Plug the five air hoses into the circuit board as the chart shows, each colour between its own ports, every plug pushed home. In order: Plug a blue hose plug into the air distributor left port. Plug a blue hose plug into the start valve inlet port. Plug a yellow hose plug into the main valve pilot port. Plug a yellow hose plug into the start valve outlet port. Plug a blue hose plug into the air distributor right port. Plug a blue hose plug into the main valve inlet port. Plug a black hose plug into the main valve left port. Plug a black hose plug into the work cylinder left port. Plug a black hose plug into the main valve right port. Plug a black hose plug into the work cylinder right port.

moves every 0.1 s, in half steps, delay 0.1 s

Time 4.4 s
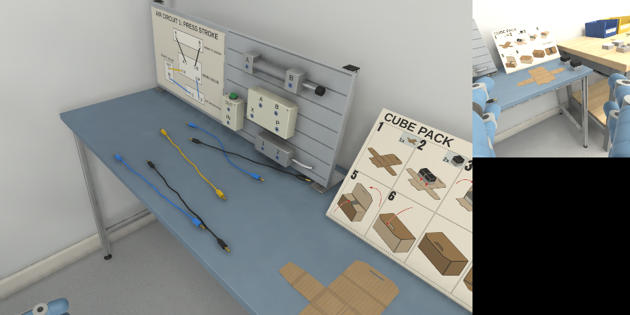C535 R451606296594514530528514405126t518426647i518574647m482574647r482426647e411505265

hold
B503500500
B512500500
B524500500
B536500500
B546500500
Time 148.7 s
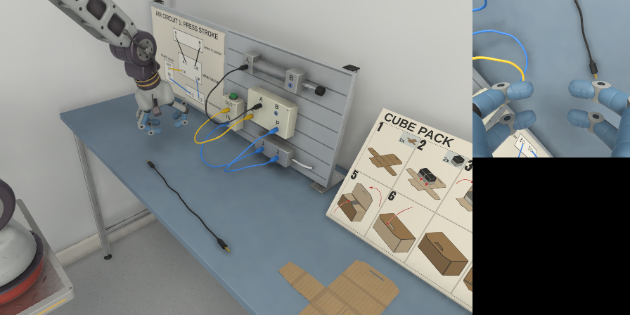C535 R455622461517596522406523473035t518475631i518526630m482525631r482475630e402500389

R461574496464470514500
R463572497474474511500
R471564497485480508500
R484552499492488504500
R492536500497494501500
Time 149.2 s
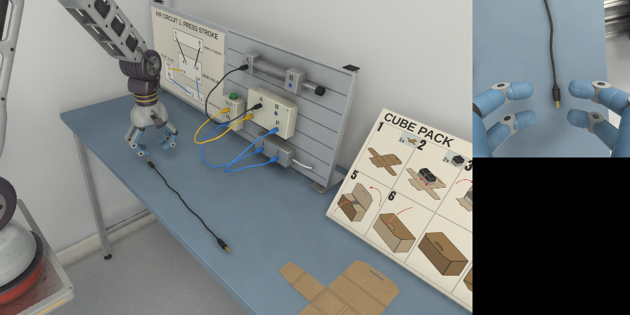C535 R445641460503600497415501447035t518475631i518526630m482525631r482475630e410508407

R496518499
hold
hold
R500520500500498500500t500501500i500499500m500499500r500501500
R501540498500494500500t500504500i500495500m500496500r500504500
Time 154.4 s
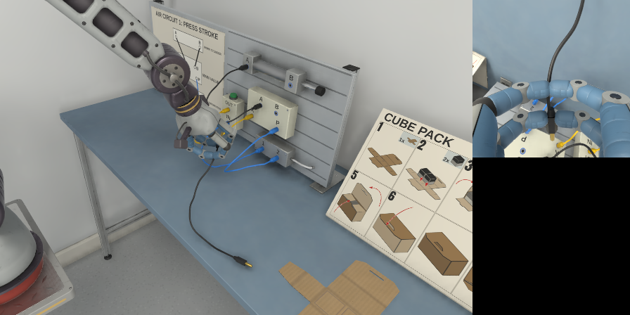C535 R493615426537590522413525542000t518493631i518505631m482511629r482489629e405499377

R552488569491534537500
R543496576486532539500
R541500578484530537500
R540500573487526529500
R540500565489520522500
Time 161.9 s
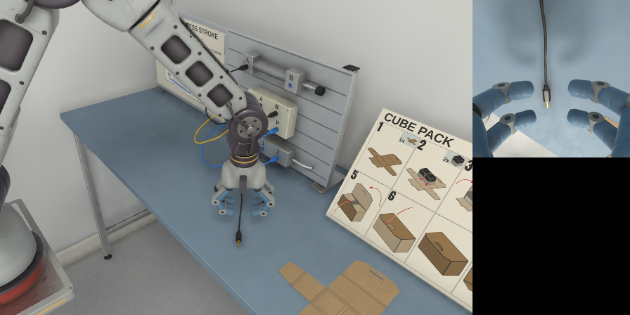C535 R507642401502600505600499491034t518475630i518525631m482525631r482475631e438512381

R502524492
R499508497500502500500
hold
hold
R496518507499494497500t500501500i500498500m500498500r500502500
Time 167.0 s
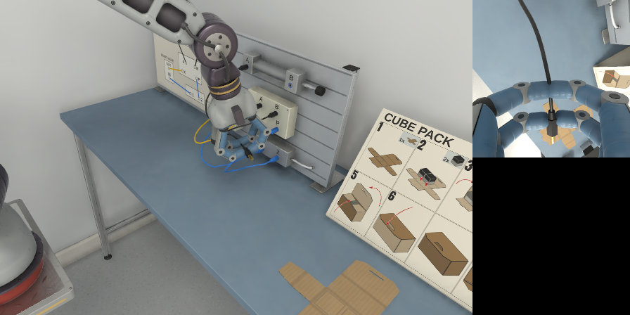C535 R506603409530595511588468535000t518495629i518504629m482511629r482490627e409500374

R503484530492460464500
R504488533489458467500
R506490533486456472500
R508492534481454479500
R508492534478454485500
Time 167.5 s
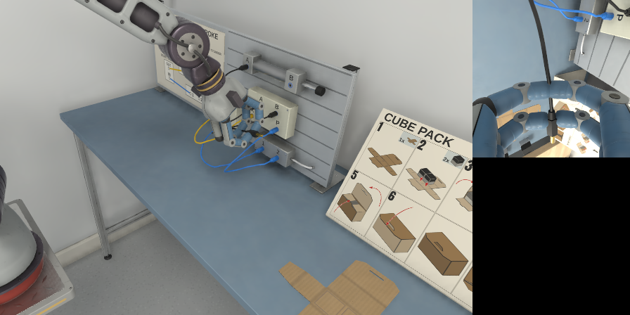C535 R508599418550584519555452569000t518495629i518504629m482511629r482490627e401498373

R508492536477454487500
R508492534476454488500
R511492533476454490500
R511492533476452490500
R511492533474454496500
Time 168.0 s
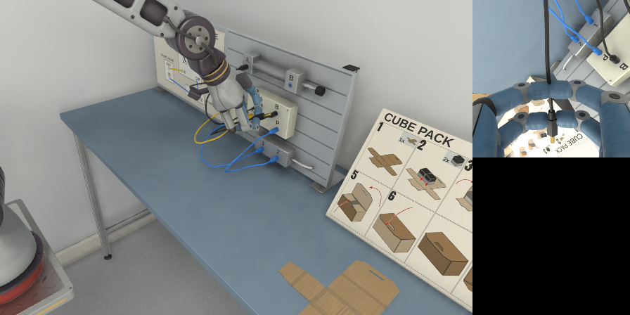C535 R511597427550583523513467593000t518495629i518504629m482511629r482490627e404499375

R511490531469456505500
R511488531469456511500
R511488531471458518500
R514488529472460523500
R516488530471460525500
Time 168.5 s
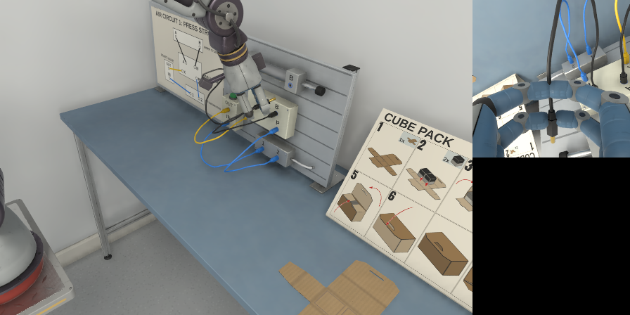C535 R513594435532593518473491596000t518495629i518504629m482511629r482490627e413501381

R515486532473462527500
R516488534475464528500
R521490534480466525500
R521492532485468521500
R524496531492476512500
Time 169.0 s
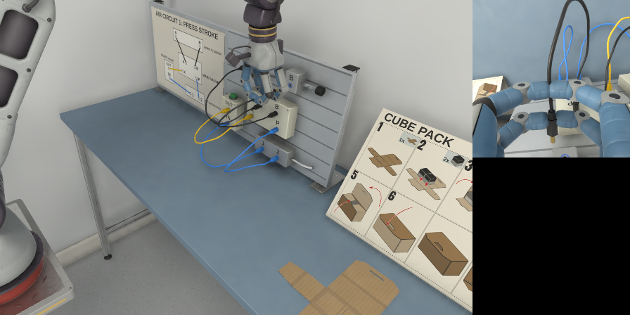C535 R518590444505600503442501582000t518495629i518503629m482511629r482490627e431511393

R523500526496482507500
R514500515
hold
hold
hold
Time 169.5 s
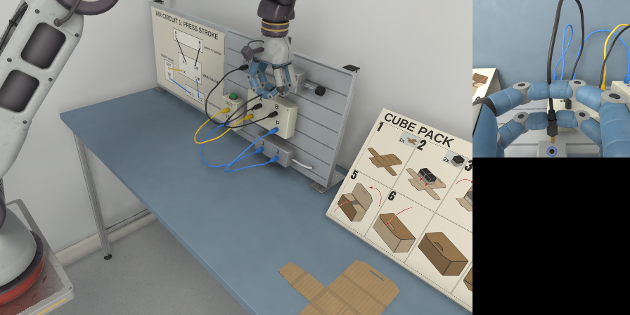C535 R521590448500600500433500575000t518495629i518503629m482511629r482490627e440518399

R506502506
R513504512497502501500
R516504516
R515502513497502501500
R512502508
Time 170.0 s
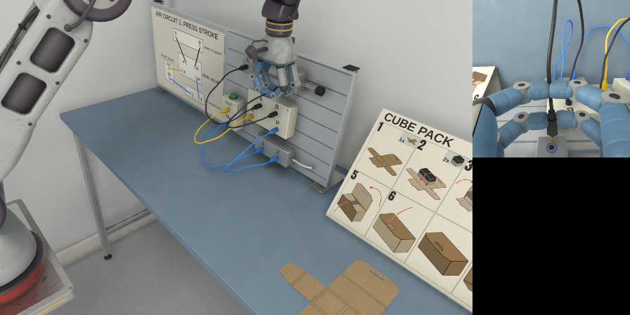C535 R524591450499600499434500575000t518495629i518503629m482511629r482490627e443521401

R508502507
R506498506
R505498506
R505500504
R505500504
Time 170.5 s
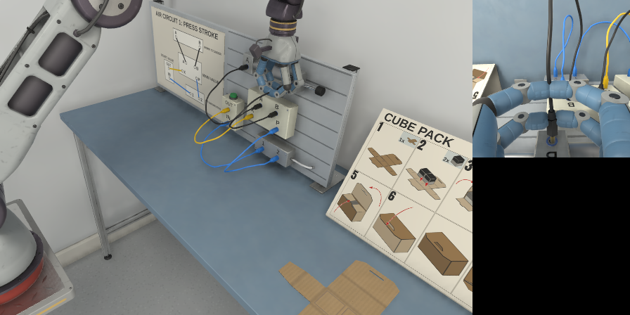C535 R526591452499600498435501576000t518495629i518503629m482511629r482490627e445524403

hold
hold
hold
R506500506
R513500511
R517500514
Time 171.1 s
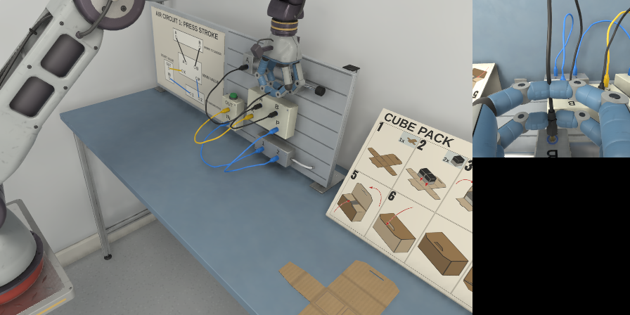C535 R527591453499600498435501576000t518495629i518503629m482511629r482490627e447525404

R515500513
R513500512
R513500512
hold
hold
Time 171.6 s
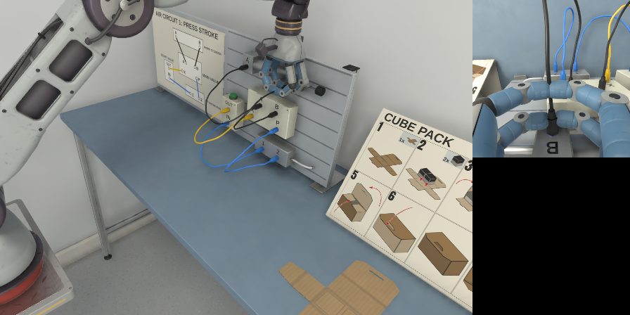C535 R529591455499600498435501576000t518495629i518503629m482511629r482490627e449528406

R505500504
R500500500
hold
hold
Rt500519485i500471474m500470476r500528481
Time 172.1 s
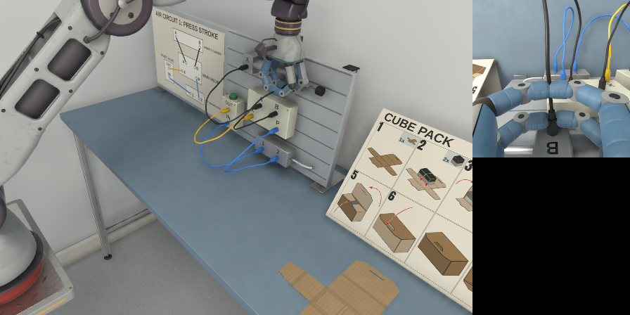C535 R529591455499600499435501576000t518495629i518503629m482511629r482490627e449528406

R500498500t500509497i500482492m500480493r500517497
Rt500481514i500518515m500514514r500484517
Rt500455517i500546517m500541517r500456520
Rt500447513i500559513m500545512r500453514
R498498499500500500500i500545504m500538504r500462504
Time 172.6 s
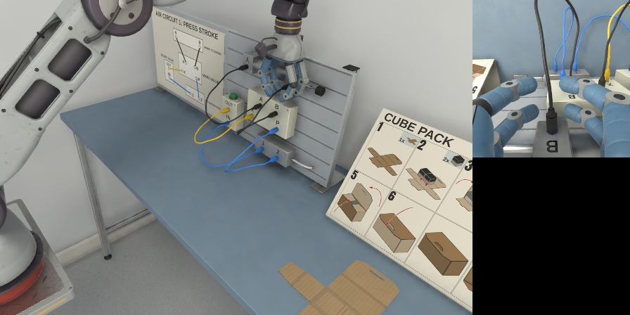C535 R529591455499600499435501576046t518466646i518528646m482533646r482466646e449527406

R495478496506500495500t500486499i500520499m500517499r500484499
R487460488509500490500i500504499r500495499
R466458468512500487500t500501500m500501500
R444468451514500483500i500499500r500501500
R426478441516498482500
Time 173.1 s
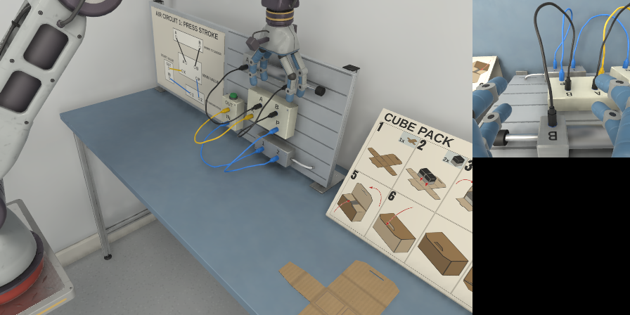C535 R524584450507600506435500576101t518442646i518559647m482558646r482441646e441519400

R415488444516498482500
R408496452517500480500
R404502464517500480500
R405508470516498482500
R405508475516498484500
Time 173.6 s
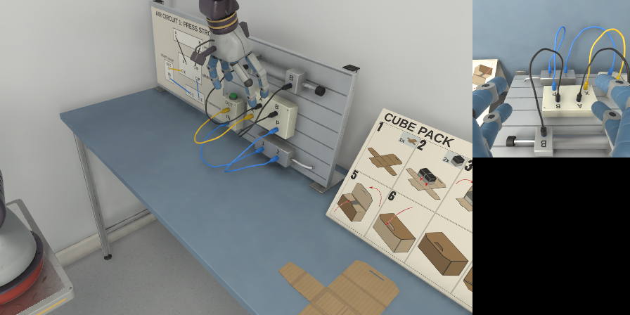C535 R501582438526594522434501575101t518442647i518558647m482558647r482442647e408500379

R415506478513500485500
R428506482512500489500
R443506486509500492500
R459502489506500494500
R478500495
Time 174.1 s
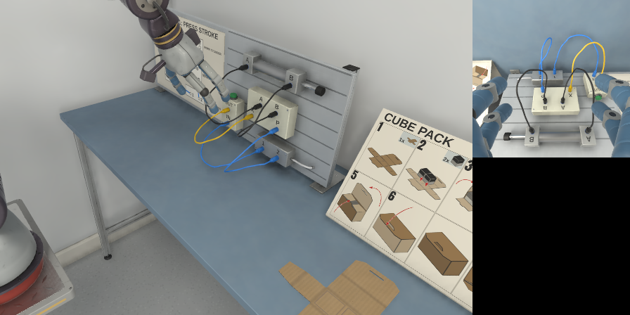C535 R481583434537587532434501575101t518442647i518558647m482558647r482442647e384496365

R492500498503500499500
hold
hold
hold
hold
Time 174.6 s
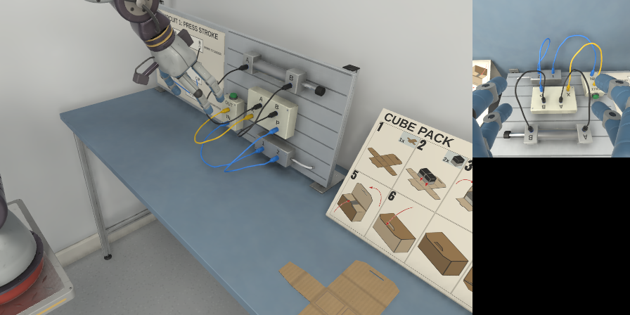C535 R479583433538586533434500575101t518442647i518558647m482558647r482442647e380497363

hold
hold
hold
hold
hold
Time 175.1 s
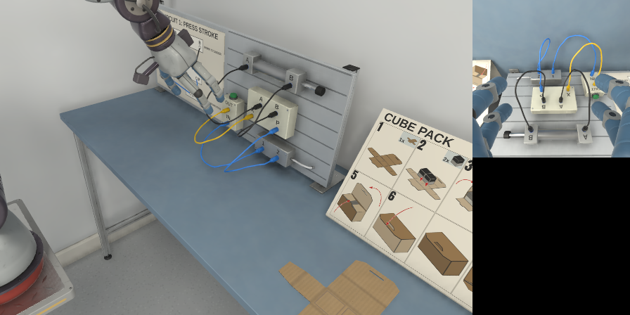C535 R479583433538586533434500575101t518442647i518558647m482558647r482442647e380497363

done
